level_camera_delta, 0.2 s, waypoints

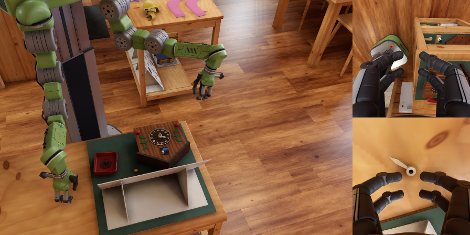R -417 1258 752, 3 100 0, 12 0 99, 28, tips 19 -22 131, 18 22 131, -18 22 131, -18 -22 131. L 150 1133 1254, -24 97 -6, 28 1 -96, 27, tips 18 21 146, 18 -22 146, -18 -22 146, -18 22 146. Base. Camera 1277, 2 72 69, 100 -3 0

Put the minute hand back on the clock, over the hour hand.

R499515501500497500501t500500500i500500500m500500500r500500500 L500500500500500500499t500500499i500501500m500500500r500499500 B500500500
